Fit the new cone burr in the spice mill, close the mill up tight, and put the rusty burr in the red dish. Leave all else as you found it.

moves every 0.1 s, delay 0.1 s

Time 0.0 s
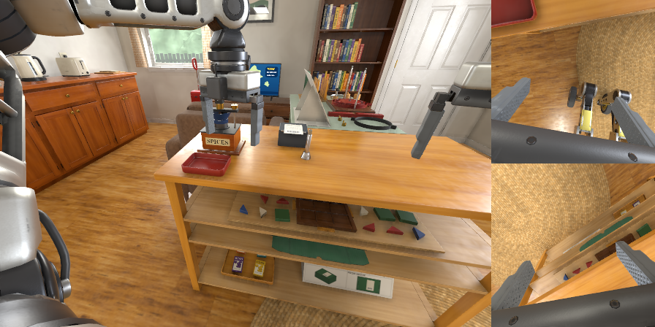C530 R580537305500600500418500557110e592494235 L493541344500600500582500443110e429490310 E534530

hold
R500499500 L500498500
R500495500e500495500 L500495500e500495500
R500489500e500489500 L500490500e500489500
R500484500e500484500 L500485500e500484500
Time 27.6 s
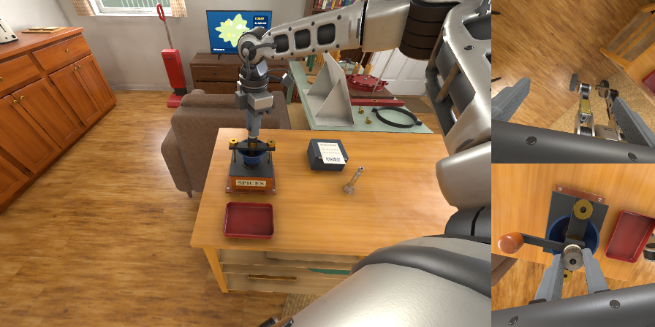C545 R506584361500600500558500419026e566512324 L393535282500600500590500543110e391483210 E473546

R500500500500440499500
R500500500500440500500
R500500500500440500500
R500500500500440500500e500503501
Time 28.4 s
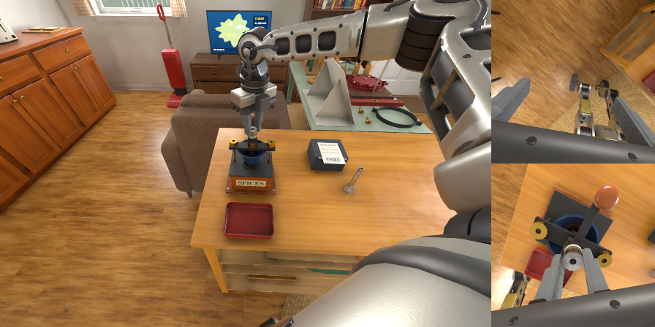C545 R506584361500600500566500575026e567517325 L393535282500600500590500543110e391483210 E473546

R500500500500440500500
R500500500500440500500
R499500500500440500500
R499500500500440500500
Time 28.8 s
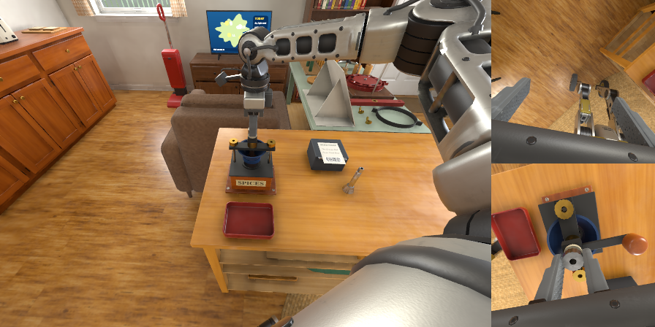C545 R506584361500600500483500599026e568518325 L393535282500600500590500543110e391483210 E473546

R500500500500439500500e501502500
R500500500500440500500
R500500500500440500500
R500500500500440500500
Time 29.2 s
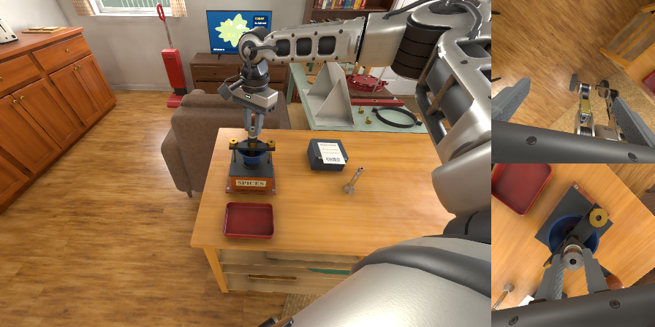C545 R506584362500600500413500548026e568520325 L393535282500600500590500543110e391483210 E473546

R500500499500440500500e500500500
R500500499500440500500
R500500499500444500510
R500500499500465500508
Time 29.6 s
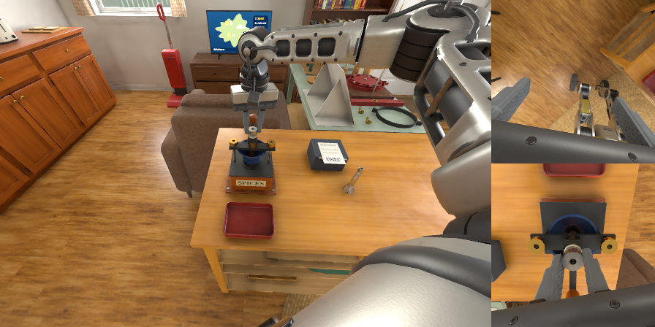C545 R506584361500600500407500462028e568521325 L393535282500600500590500543110e391483210 E473546

R500500500500491500500
R500500501500522500500
R500500500500547500500
R500500500500558500500e498495500
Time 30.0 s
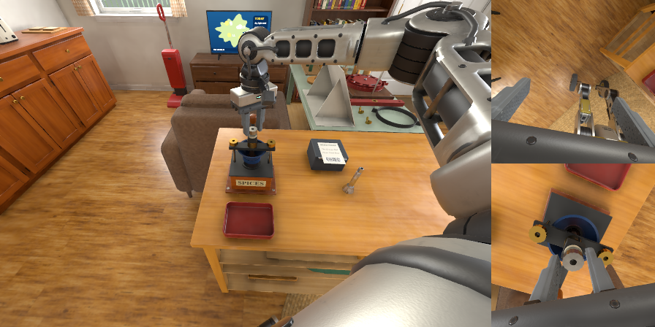C545 R506584361500600500406500466034e568521325 L393535282500600500590500543110e391483210 E473546

R500500500500560500500
R500500500500560500500
R500500500500560500500
R500500500500560500500
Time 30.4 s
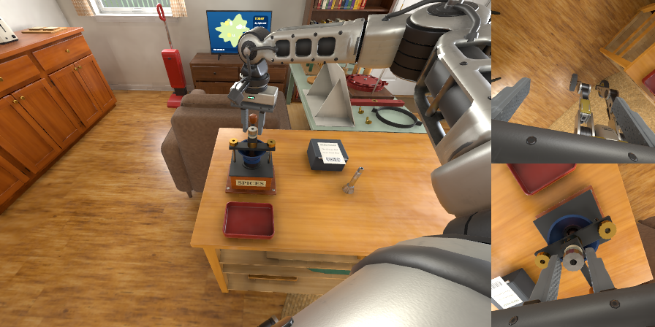C545 R506584361500600500414500552034e568520325 L393535282500600500590500543110e391483210 E473546

R499500500500560500500e499494499
R500500500500560500500
R500499500500560500500
R500500500500560500500
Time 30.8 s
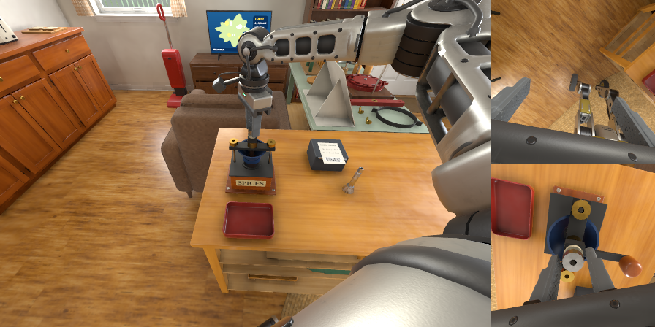C545 R506584361500600500487500599034e568518325 L393535282500600500590500543110e391483210 E473546

R500500500500560500500e498493499
R500500500500560500500
R500500500500560500500
R500500500500560500500
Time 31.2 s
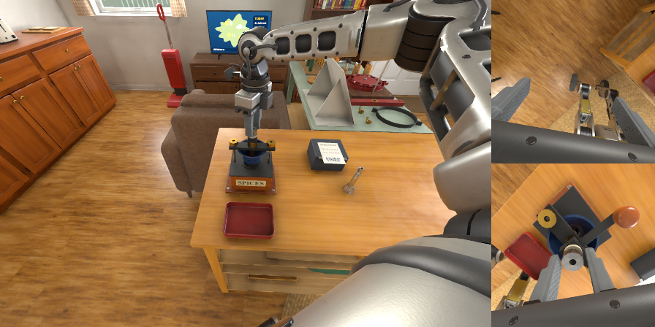C545 R506584361500600500569500572034e567516325 L393535282500600500590500543110e391483210 E473546

R500500500500560500500
R500500500500560500500
R500500500500560499500e496492499
R500500500500560499500
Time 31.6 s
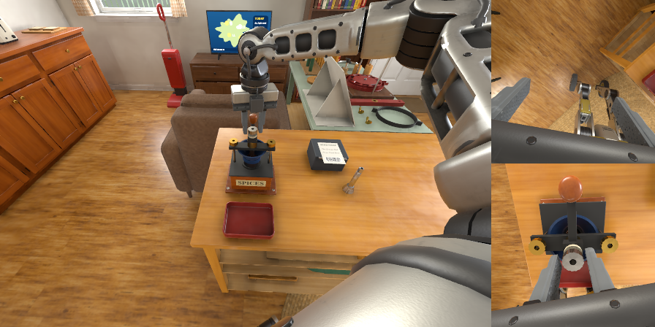C545 R506584361500600500600500491034e566514324 L393535282500600500590500543110e391483210 E473546

R500500500500560500500
R500500500500560500500
R500500500500560500500
R500500500500560500500e497491498
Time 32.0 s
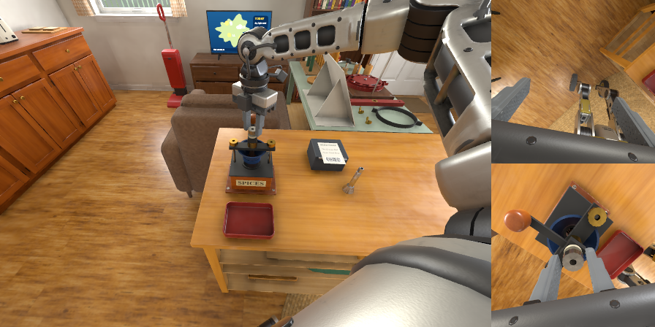C545 R506584361500600500555500416034e565512324 L393535282500600500590500543110e391483210 E473546

R500500500500556500500
R500499500500535500500
hold
R500500500500502500500
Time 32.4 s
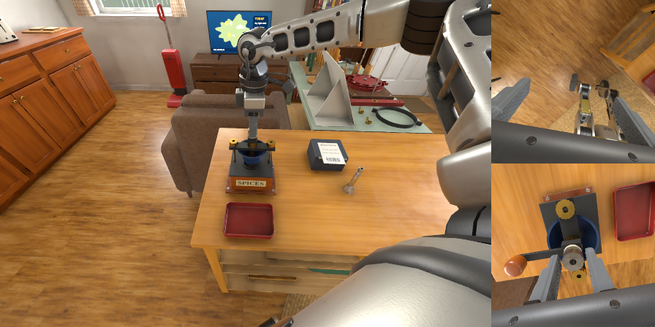C545 R506584361500600500493500400034e564509323 L393535282500600500590500543110e391483210 E473546

hold
hold
R500500500500499500487
hold
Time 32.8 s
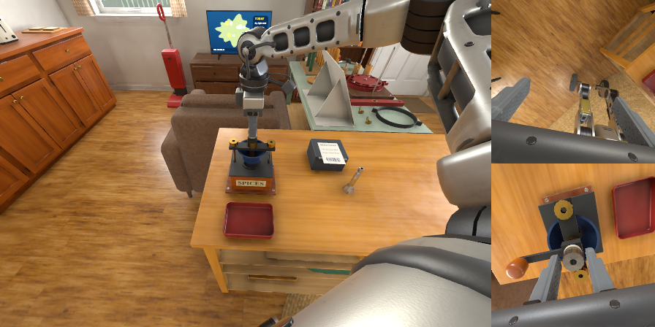C545 R506584361500600500493500400034e564509323 L393535282500600500590500543110e391483210 E473546

hold
hold
R500500500500496500500
R500500500500475500500
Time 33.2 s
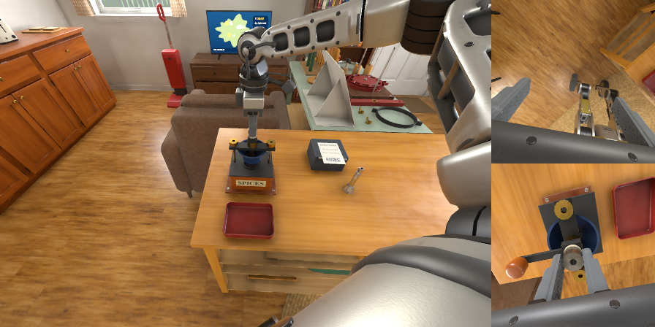C545 R506584361500600500496500400026e564510323 L393535282500600500590500543110e391483210 E473546

R500500500500453500500
R500500500500443500500
R500500500500440500500
R500500500500440500500e503504500
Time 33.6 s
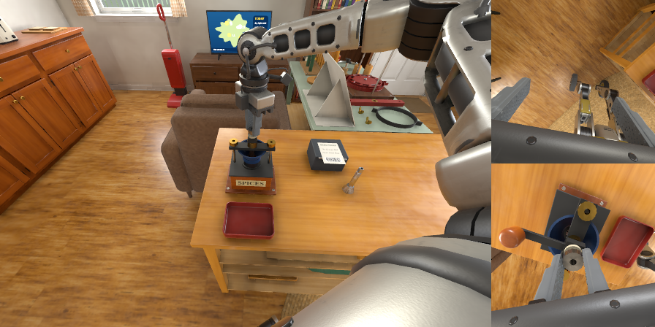C545 R506584361500600500567500426026e566513324 L393535282500600500590500543110e391483210 E473546

R500500500500440500500
R500500500500440500500
R500500500500440500500
R500500500500440500500
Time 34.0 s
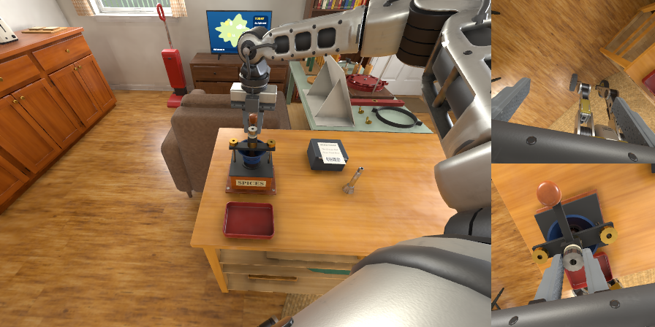C545 R506584362500600500600500506026e567515324 L393535282500600500590500543110e391483210 E473546

R500500500500440500500e501502500
R500500500500440500500
R500500500500440500500
R500500500500440500500
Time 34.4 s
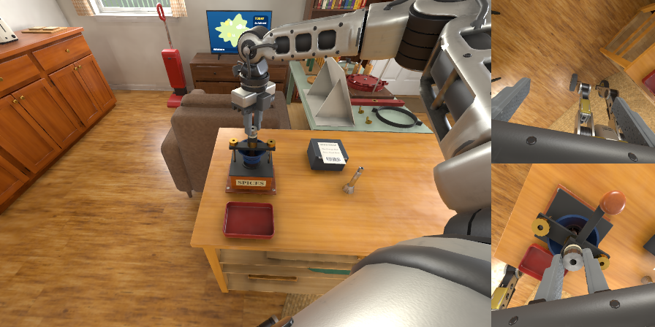C545 R506584361500600500558500582026e567516325 L393535282500600500590500543110e391483210 E473546

R500500500500440500500
R500500500500440500500e501501500
R500500500500440500500
R500500500500440500500
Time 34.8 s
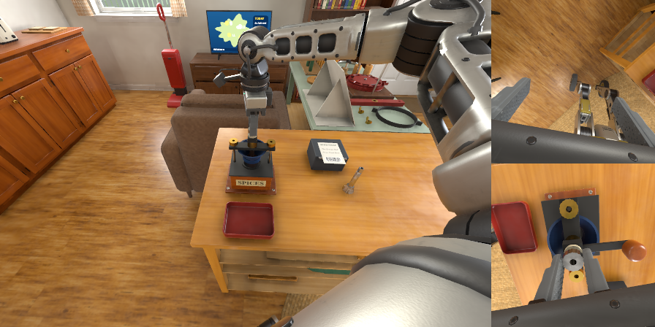C545 R506584361500600500472500596026e568518325 L393535282500600500590500543110e391483210 E473546

R500500500500440500500
R500500500500440500500
R500500500500440500500e500501500
R500500500500440500500
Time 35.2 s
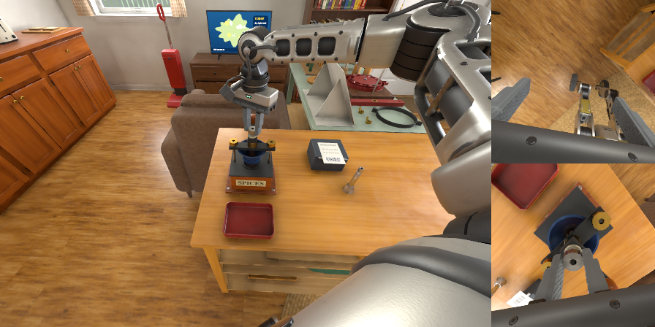C545 R506584361500600500408500538026e568520325 L393535282500600500590500543110e391483210 E473546

R500500500500440500500
R500500500500440500500
R500500500500444500510
R500500500500465500508
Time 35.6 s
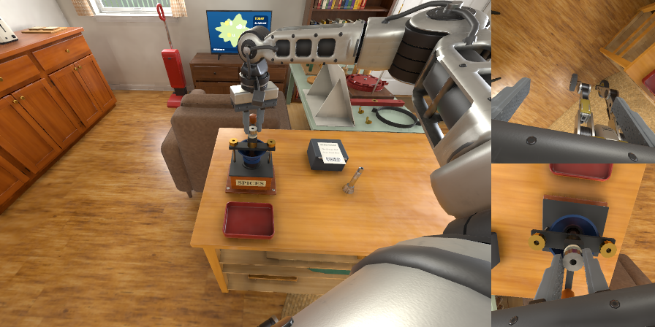C545 R506584361500600500411500454026e568522325 L393535282500600500590500543110e391483210 E473546

R500500500500487500500
hold
R500500500500504500500e499497500
R500500500500525500500e498495500
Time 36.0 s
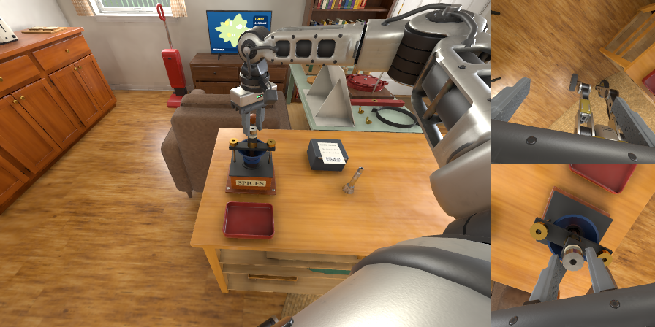C545 R506584361500600500416500446034e568521325 L393535282500600500590500543110e391483210 E473546

R499500500500547500500
R500500500500558500500
R500500500500560500500
R500500500500560500500e500495499
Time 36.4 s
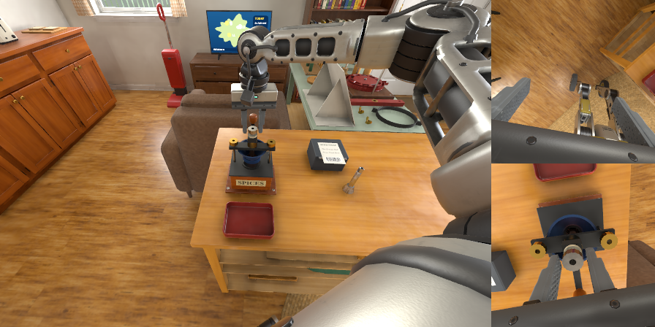C545 R506584361500600500402500521034e568520325 L393535282500600500590500543110e391483210 E473546

R500500500500560500500
R500499500500560500500
R500500500500560500500
R500500500500560500500e500495499
